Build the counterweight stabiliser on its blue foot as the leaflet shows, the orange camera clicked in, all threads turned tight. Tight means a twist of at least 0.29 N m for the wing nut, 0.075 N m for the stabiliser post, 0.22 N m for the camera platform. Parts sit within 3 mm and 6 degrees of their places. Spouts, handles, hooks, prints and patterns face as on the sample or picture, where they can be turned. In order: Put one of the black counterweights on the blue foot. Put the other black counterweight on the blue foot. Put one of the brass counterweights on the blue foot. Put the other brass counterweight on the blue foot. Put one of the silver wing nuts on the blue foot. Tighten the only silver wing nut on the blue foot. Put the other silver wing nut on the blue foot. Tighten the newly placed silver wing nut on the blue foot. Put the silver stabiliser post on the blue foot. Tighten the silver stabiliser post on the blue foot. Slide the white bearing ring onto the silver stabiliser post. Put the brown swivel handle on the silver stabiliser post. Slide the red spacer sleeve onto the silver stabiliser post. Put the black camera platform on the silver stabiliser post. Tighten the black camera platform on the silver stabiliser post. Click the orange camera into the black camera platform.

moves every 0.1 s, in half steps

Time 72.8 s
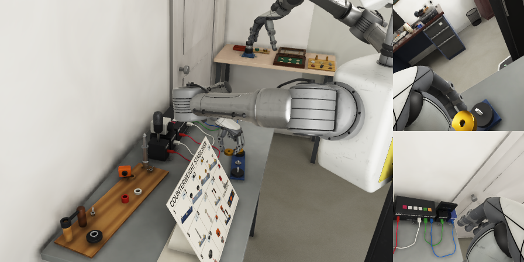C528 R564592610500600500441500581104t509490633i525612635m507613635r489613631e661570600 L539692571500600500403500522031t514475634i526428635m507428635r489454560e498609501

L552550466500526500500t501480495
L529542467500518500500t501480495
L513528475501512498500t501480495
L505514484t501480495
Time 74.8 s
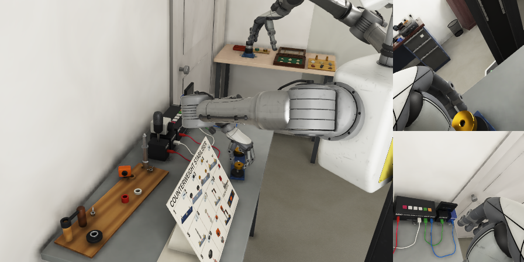C528 R564592610500600500441500581104t509490633i525612635m507613635r489613631e661570600 L548703565500600499407500537031t514475634i526428635m507428635r489454560e503616503

L500508497t501480495
L500510497t501480495
L501510496t501480495i498509498
L501512496t501480495m500509497
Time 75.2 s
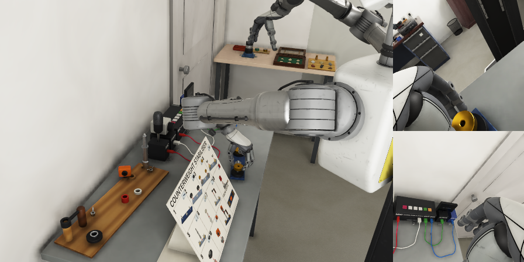C528 R564592610500600500441500581104t509490633i525612635m507613635r489613631e661570600 L547705565499600500407499537031t514475634i526428635m507429635r489454560e504617503

L501510496t501480495
L502510494t501480495
L502510494t501480495
L501510496t501480495
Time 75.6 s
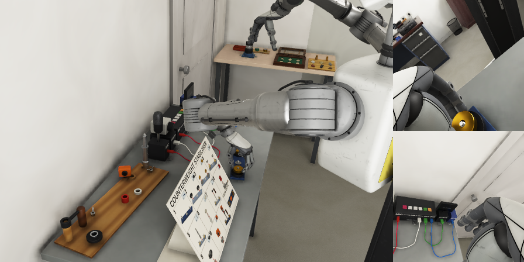C528 R564592610500600500441500581104t509490633i525612635m507613635r489613631e661570600 L547708565499600500407500537031t514476634i525428635m507429635r489454560e505619503

L501510496t501480495
Lt501480495
L501496496t501479495
Lt501479495i499508498
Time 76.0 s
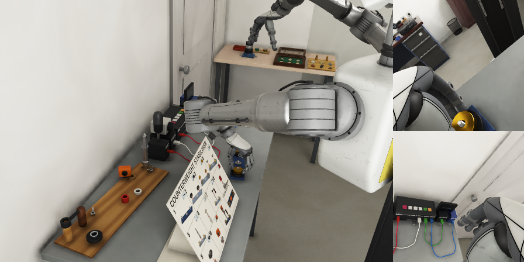C528 R564592610500600500441500581104t509490633i525612635m507613635r489613631e661570600 L547709565499600500407500537031t514476634i525429635m507429635r489454560e505620503

Lt501479495
Lt501479495
Lt501479495
Lt501479495
L501498496t501484496i499506498m500506498
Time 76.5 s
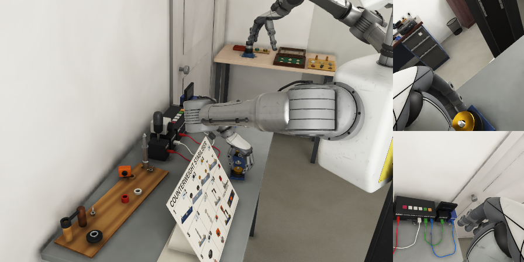C528 R564592610500600500441500581104t509490633i525612635m507613635r489613631e661570600 L547709565499600500407500537031t514476634i525429635m507429635r489454560e505619503

L500498497t500495499i500502499m500502499
L498496499t500501500i500499500m500499500
L498494499
L500490497i500499500m500499500
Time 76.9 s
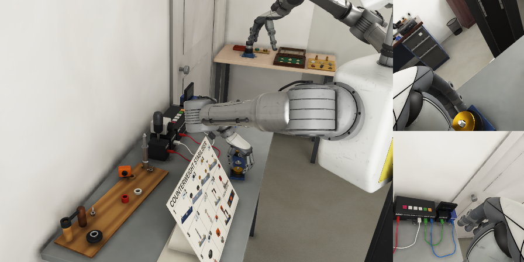C528 R564592610500600500441500581104t509490633i525612635m507613635r489613631e661570600 L547708565499600500407500537034t514478634i525427635m507428635r489454560e505619503

L500474497499500502500t500501500i500499500
L494456498t500503500i500497500m500497500
L474454501500492500500t499505500i500492500m500492500r500501503
L448462504501484498500t499507500i500490500m500489500r500501506
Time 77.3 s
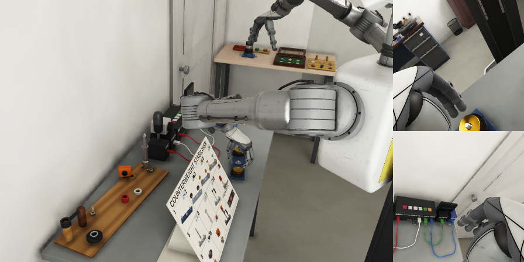C528 R564592610500600500441500580104t509490633i525612635m507613635r489613631e661570600 L545701566499600499407499535041t513481634i525423635m507424635r489454561e502616502

L419464506500476500500t499504500i500492500r500501507
L403460504500470500500t500501500r500501506e462474475
L395462498500464500500r500501505e456472466
L395466491501464498500r500501504e456476458
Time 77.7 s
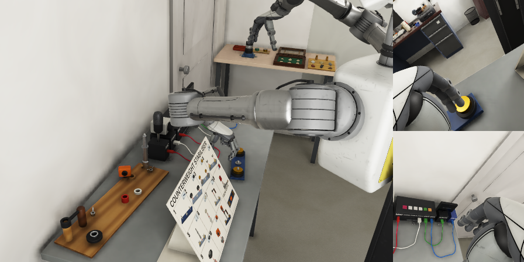C528 R564592610500600500441500580104t509490633i525612635m507613635r489613631e661570600 L526694567499600499401499515052t513484634i525416635m507416635r489456569e493610495

L397476482500462500500t500499500r500501502e458484452
L398484473502462501500e459490448
L401494466502462501500e461496442
L403502460502462501500e463498441
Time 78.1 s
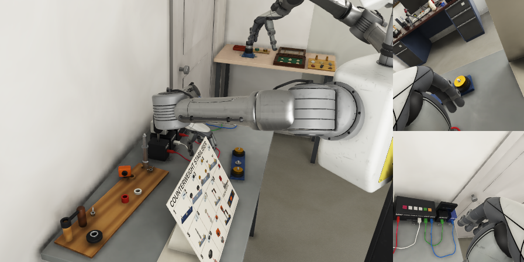C528 R564592610500600500441500580104t509490633i525612635m507613635r489613631e661570600 L505690563499600500401499488051t513483634i525415635m507416635r489457571e483607483

L405512454500462500500e469502441
L409516452500462500500e474502444
L416516456500466500500
L424514465502472501500
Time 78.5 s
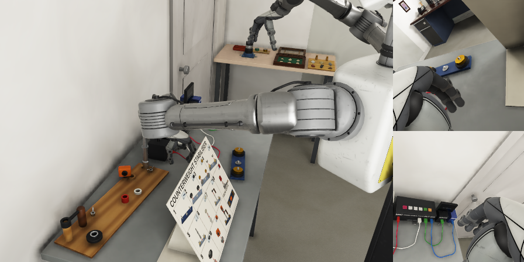C528 R564592610500600500441500581104t509490633i525612635m507613635r489613631e661570600 L486694554500600499408499462051t513483634i525415635m507416635r489457571e476606470

L442508478502478501500
L462504487500486500500
L482500494500494500500
hold
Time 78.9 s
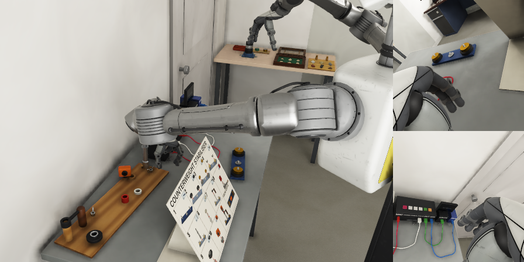C528 R564592610500600500441500581104t509490633i525612635m507613635r489613631e661570600 L476695551500600500412500452051t513483634i525415635m507416635r489457571e475608466

hold
hold
hold
L501498498
B501501500
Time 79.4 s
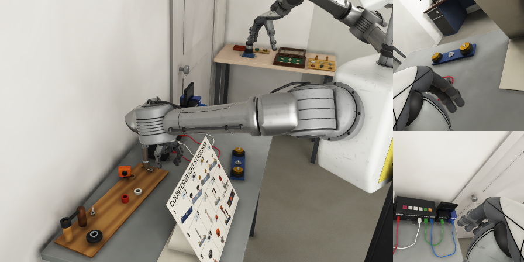C528 R564592610500600500441500580104t509490633i525612635m507613635r489613631e661570600 L476695551500600500412500452051t513483634i525415635m507416635r489457571e475608466

B504502499
B505502499
hold
hold
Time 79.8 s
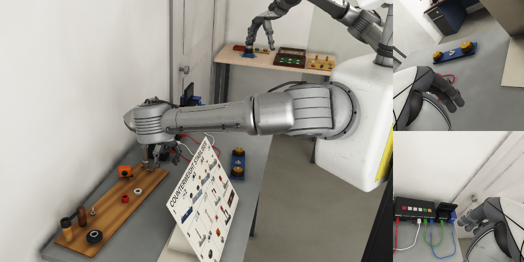C528 R562593611500600500441500581104t509490633i525612635m507613635r489613631e660570601 L475696552500600500412500452051t513483634i525415635m507416635r489457571e474608467

hold
hold
hold
hold
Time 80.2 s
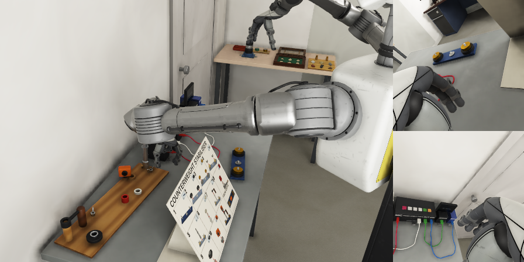C528 R563592611500600500441500581104t509490633i525612635m507613635r489613631e660570601 L475695552500600500412500452051t513483634i525415635m507416635r489457571e474608467

hold
hold
hold
hold
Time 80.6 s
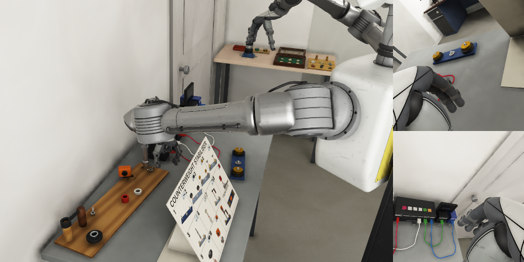C528 R563592611500600500441500581104t509490633i525612635m507613635r489613631e660570601 L475695552500600500412500452051t513483634i525415635m507416635r489457571e474608467

hold
Lt499504500i499494501m499507497
Lt498513501i496485502m498523484
Lt496521500i494478500m499534464
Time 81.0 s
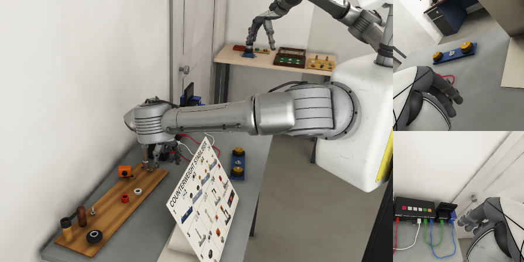C528 R563592611500600500441500581104t509490633i525612635m507613635r489613631e660570601 L475695552500600500412500452057t511492635i523403637m506433624r489457571e474608467

Lt497522498i494480497m500527457
Li495489497m501513468
Lm501503486
Lm501501493
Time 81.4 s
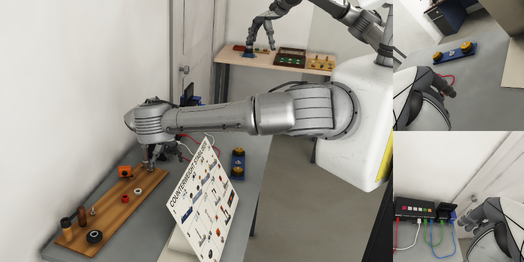C528 R563592611500600500441500581104t509490633i525612635m507613635r489613631e660570601 L475695552500600500412500452072t509510633i517388634m507453585r489457571e474608467

Lm500500495
hold
L502496497500498500500t501496501i500506501
L500486483500492500500t501492501i499510501
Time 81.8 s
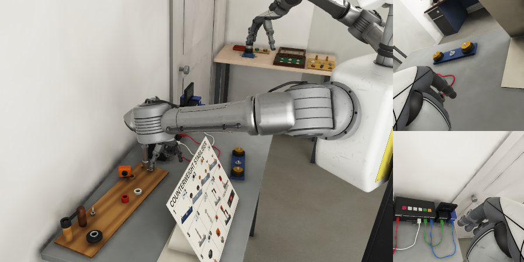C528 R563592611500600500441500581104t509490633i525612635m507613635r489613631e660570601 L475695551500600500413500451069t509508633i517392635m506453581r489457571e474608467

L499474467500484500500t502490501i500512501
L496462448500472500500t502490500i500511500
L492456435500464500500t502490500i500510500
L491458434503462500500t502490500i500510500
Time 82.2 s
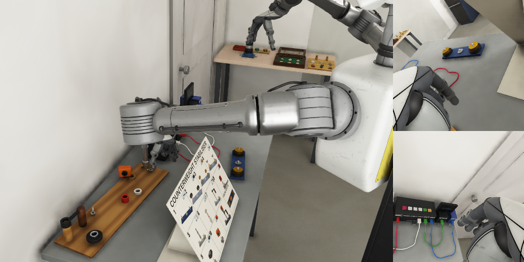C528 R563592611500600500441500581104t509490633i525612635m507613635r489613631e660570601 L473687541499600499425499434048t511494634i516407635m506453581r489457571e468600451

L491464437501462498500t502490500i500510500e484454419
L488472442501462498500t502490500i500511500e490454429
L485478445500460500500t502490500i500511500e494460439
L483486448500460500500t502491500i500505500e498466444
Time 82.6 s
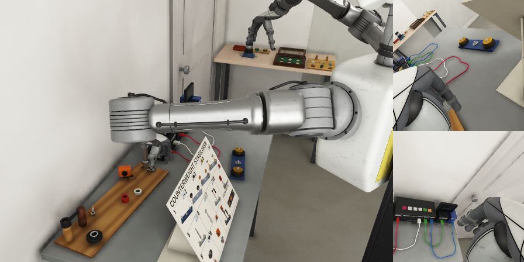C528 R563592611500600500441500581104t509490633i525612635m507613635r489613631e660570601 L470682529499600500447499415029t513482634i517420635m506453580r489457571e465590435

L481490452500462500500t501492500i500505500e500468456
L478496455500462500500t499502500
L476500458500460500500t500496499i501511498m500500498r500500498
L475506460501460498500t500499500i500501500m500499500r500500501
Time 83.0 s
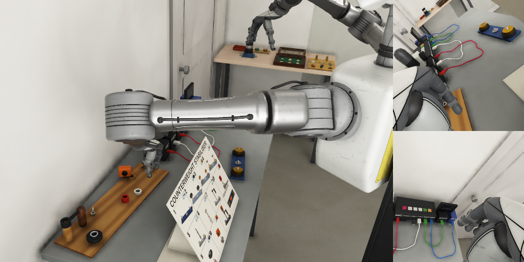C528 R563592611500600500441500581104t509490633i525612635m507613635r489613631e660571601 L465682520500600499473499404020t514477634i517428635m506453579r489457570e466583424

L472510463501462498500i499500500r500500501
L467514464500462500500t500493499i500505499m500500499r500500499
L463516466502460501500t500499500i499499500m500500501r500500501
L461518469502460501500m500500501r500500501
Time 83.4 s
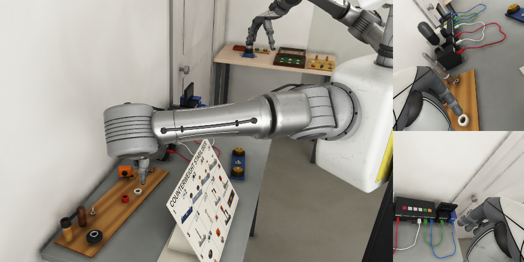C528 R563592611500600500441500581104t509490633i525612635m507613635r489613631e660571601 L458685513500600500497500400016t515473633i517428634m507453579r489457570e468587415

L457522471502460501500r500500501
L451524472500460500500t500501500
L448526473500460500500i500499500
L445528477500460503500
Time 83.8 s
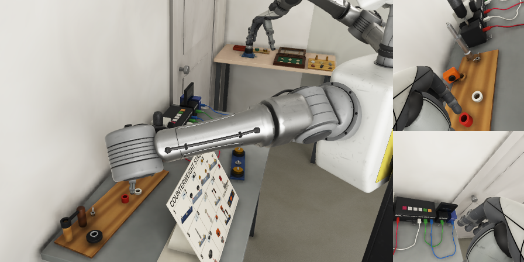C528 R563592611500600500441500581104t509490633i525612635m507613635r489613631e660571601 L448690508501600500526499403021t514475634i516424635m507453580r489457572e470595408

L442530478500460503500
L436528479502460501500
L432528481502462501500
L427530482500460503500
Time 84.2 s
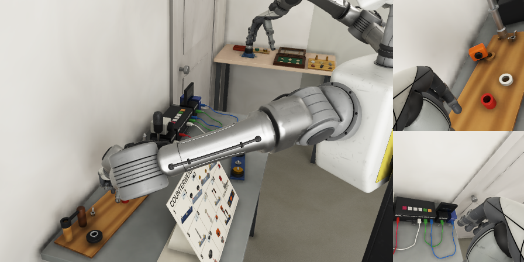C528 R563592611500600500441500581104t509490633i525612635m507613635r489613631e660571601 L434696503501600500552500414021t514475634i516424635m507453580r489457572e472604407

L426530483499460502500
L429526486499464502500
L434520489500470503500
L450514491500476503500
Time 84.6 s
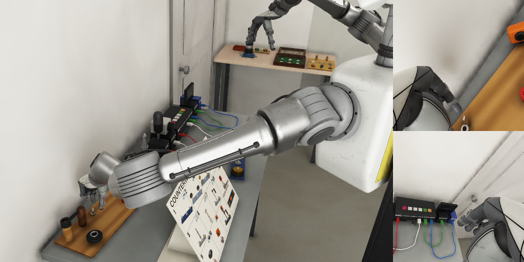C528 R563592611500600500441500581104t509490633i525612635m507613635r489613631e660571601 L418703500501600500573500432021t514475634i516424635m507453580r489457572e473613410

L467508494499484502500
L485502497
hold
hold
hold
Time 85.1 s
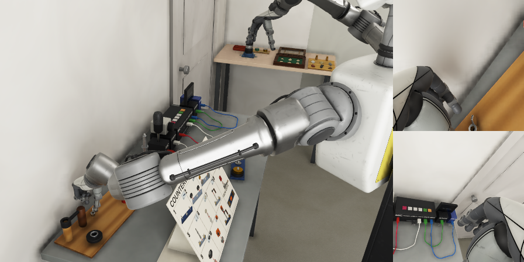C528 R563592611500600500441500581104t509490633i525612635m507613635r489613631e660571601 L414704499500600500577500436021t514475634i516424635m507453580r489457572e473615412

hold
L503496502
L505496504
hold
hold
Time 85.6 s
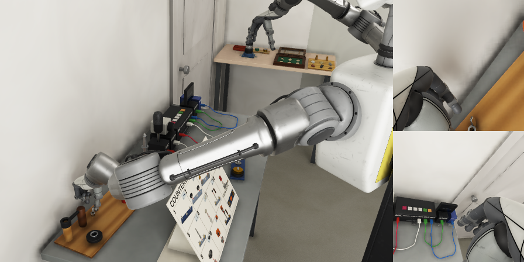C528 R563592611500600500441500581104t509490633i525612635m507613635r489613631e660571601 L414704500500600500577500436021t514475634i516424635m507453580r489457572e473615413

hold
L503510500t500498500i500502500
L502522497t501496500i500504500e502516514
L502530497502500501500e504522515
L503530500t501497500i500504500
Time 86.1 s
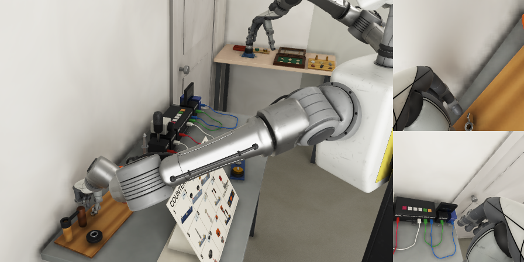C528 R563592611500600500441500581104t509490633i525612635m507613635r489613631e660571601 L414708499500600500576500435016t515472634i517426635m507453580r489457572e474617414

L504526498t501497500i500504500
L503516500i500504500
Lt501497500i500504500
Li500504500
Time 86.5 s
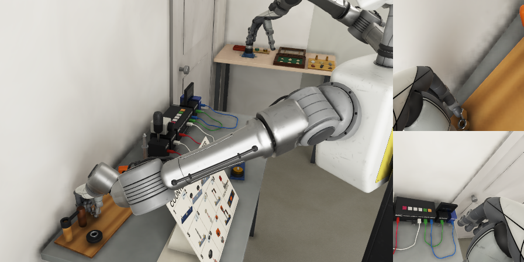C528 R563592611500600500441500581104t509490633i525612635m507613635r489613631e660571601 L414712499500600501576500436011t515469634i517431635m507453580r489457572e475620415

L504496498t500497500i500505500
Li500505500
Lt500497500i500505500
Lt500497500i500505500
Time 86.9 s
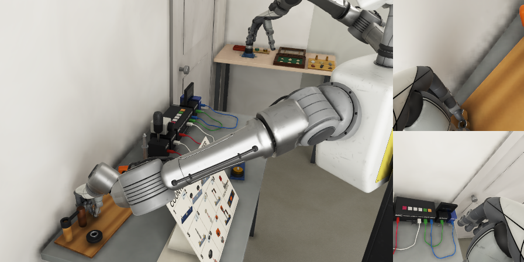C528 R563592611500600500441500581104t509490633i525612635m507613635r489613631e660571601 L414712499500600501577501436005t516466634i517436636m507453580r489457572e475620415

Lt500501500i500502499
Lt500495499i501506498m500500499r500500499
Lt501490497i502509496m500500496r500500497
Lt501487496i502511496r500500497
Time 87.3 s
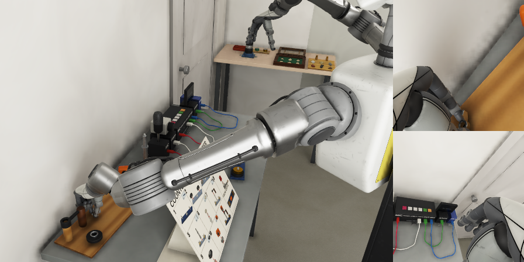C528 R563592611500600500441500581104t509490633i525612635m507613635r489613631e660571601 L414712499500600500577501436004t516466634i517439635m507453579r489457570e475620415

Lt501487496m500500497r500500497
Lt501488497m500500497r500500497
Lt501488497m500500497r500500497
Lt501488497m500500497r500500497
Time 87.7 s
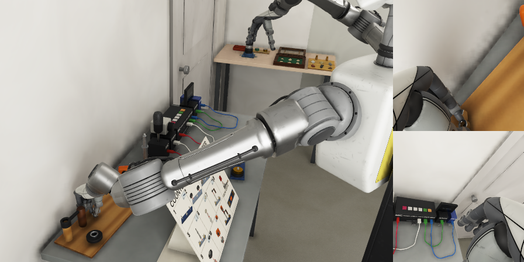C528 R563592611500600500441500581104t509490633i525612635m507613635r489613631e660571601 L414712499500600501577501436003t516465634i518439635m507453575r489457566e475620415

L503494500t501488496m500500497r500499497
L506480502
L511462505500502500500t501488496m500500497r500499497
L526438516500508500500
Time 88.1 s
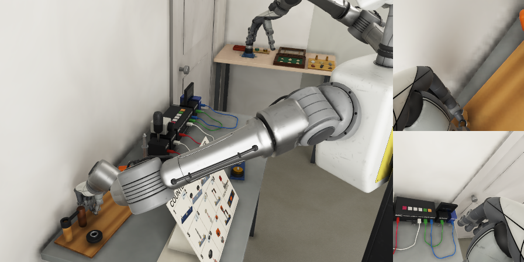C528 R563592611500600500441500581104t509490633i525612635m507613635r489613631e660571601 L415709500500600501576501435003t516465634i518438635m507452572r489455563e474618414

L543422526500516500500t501488497m500500497r500499498
L555418537500520500500
L560420543500520500500t501488497m500499498r500498499
L564426548500520500500
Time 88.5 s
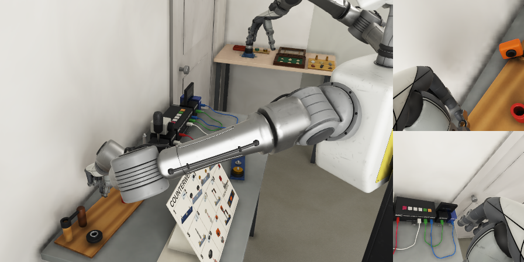C528 R563592611500600500441500581104t509490633i525612635m507613635r489613631e660571601 L425693507499600501568501426003t516465634i518439635m507452569r489454561e472608411

L564430551501520498500e487458515
L567436553500520497500
L566438555498520499500
L568442559498520499500
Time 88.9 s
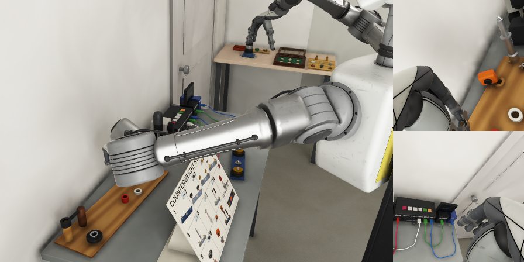C528 R563592611500600500441500581104t509490633i525612635m507613635r489613631e660570601 L438680518499600500557501418004t516465634i518438635m507451568r489453560e469601413

L567444561500518500500
L566444562500518500500
L564444561501518498500
L558446556501516498500
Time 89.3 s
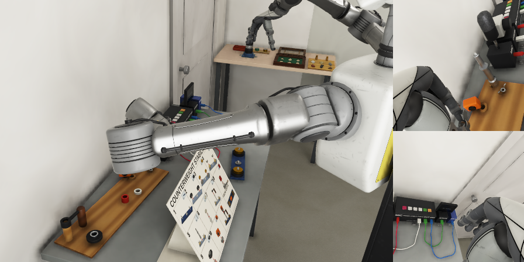C528 R563592611500600500441500581104t509490633i525612635m507613635r489613631e660570601 L451669531499600501545501411004t516465634i518439635m507451568r489453560e468598421

L549452548500514500500e492482546
L536462536500510500500e494484540
L524472522500506500500e497494525
L513486509e498500516
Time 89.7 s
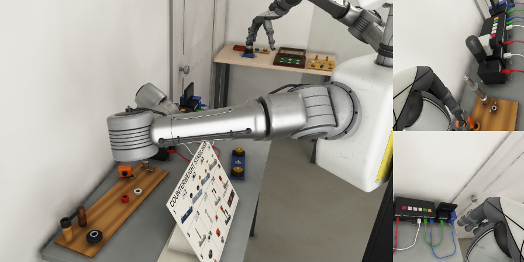C528 R563592611500600500441500581104t509490633i525612635m507613635r489613631e660570601 L459661539499600500538501408004t516465634i518439635m507451568r489453560e466595427

hold
hold
hold
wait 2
L502500497
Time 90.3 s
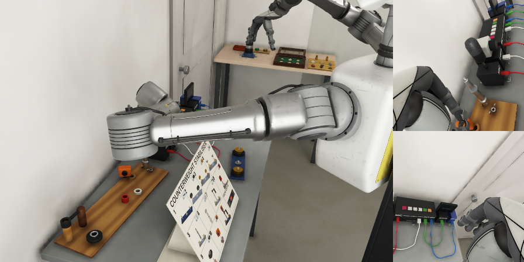C528 R563592611500600500441500581104t509490633i525612635m507613635r489613631e660571601 L459660539500600500538500408004t516465634i518438635m507451568r489453560e466595427

hold
hold
hold
B500499501
B501495503
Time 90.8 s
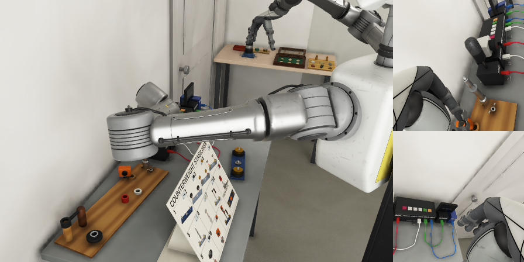C528 R563592611500600500441500580104t509490633i525612635m507613635r489613631e660571601 L459661539500600500538501408004t516465634i518439635m507451568r489453560e466595427

B503488507
B505482511
B506476515
B507470519
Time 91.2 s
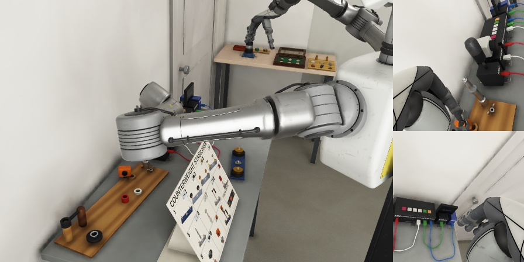C528 R562592615500600500438500578104t509490633i525612635m507613635r489613631e660571608 L461661540500600500541501409004t516465634i518438635m507451568r489453560e472595428

B509463523
B510458526
B512454528
B513450531
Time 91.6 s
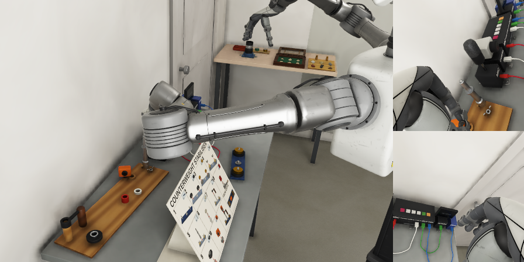C528 R562592624500600500432500573104t509490633i525612635m507613635r489613631e660571623 L467661541500600501548501412004t516465634i518438635m507451568r489453560e485595430

B515444535
B516440537
B517437539
B518434541
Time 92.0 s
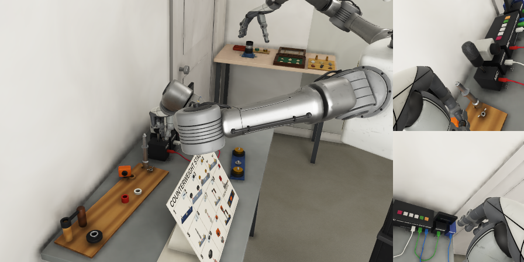C528 R559592638500600500424500565104t509490633i525612635m507613635r489613631e657571647 L474661545500600500558501418004t516465634i518439635m507451568r489453560e503595436

B518432543
B519429545
B520428545
B520426546
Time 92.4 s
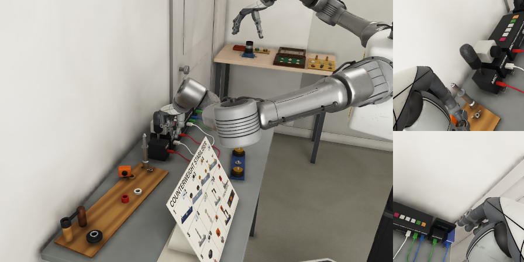C528 R554592652500600500416500555104t509490633i525612635m507613635r489613631e650571674 L482661549500600500568501427004t516465634i518439635m507451568r489453560e525595445

Lt503487496i501510497 B520426546
B520427546
B520427545
B520428545
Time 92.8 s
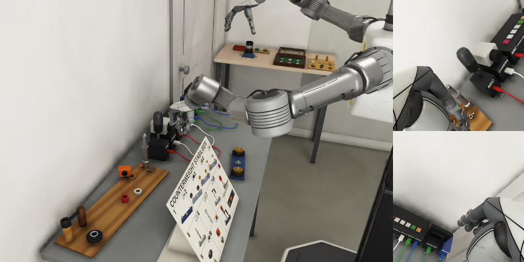C528 R549592665500600500411500545104t509490633i525612635m507613635r489613631e639571701 L489661555499600500576501435003t516464634i517437636m507451568r489453560e546595458

B519429544
B518432543
B517435541
B517438539
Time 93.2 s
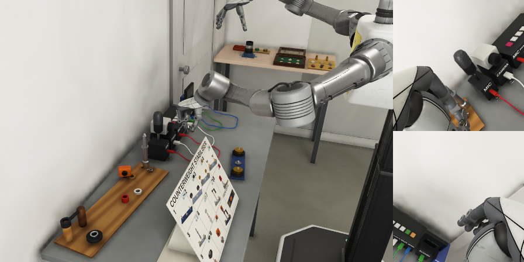C528 R541592678500600500406500533104t509490633i525612635m507613635r489613631e626571725 L495661561499600500584501445003t516464634i517437636m507451568r489453560e564595472

B516442536
B515445534
B513450531
B511454528
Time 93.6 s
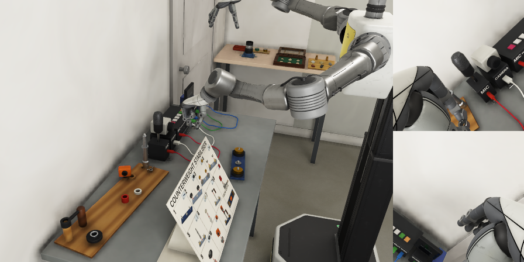C528 R532593689500600500403500523104t509490633i525612635m507613635r489613631e613571743 L500661567500600500589500455003t516464634i517437636m507451568r489453560e577595485

B510460525
B509465522
B507471518
B505477514
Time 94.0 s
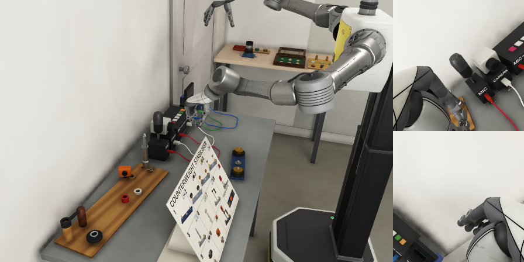C528 R527592695500600500401500517104t509490633i525612635m507613635r489613631e604571754 L502661571499600500592500460003t516464634i517437636m507451568r489453560e585595494

Lt502489497i502512496 B504484511
B503490507
hold
hold
